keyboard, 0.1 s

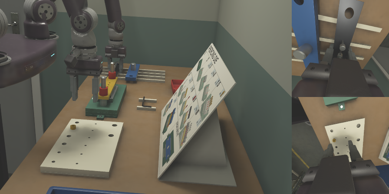R -162 361 912, 0 100 0, 100 0 -7, 51. L -123 466 1525, 0 100 -1, -100 0 6, 42. Base. Camera 482, 2 36 93, 100 -5 0

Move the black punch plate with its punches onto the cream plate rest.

L> x10
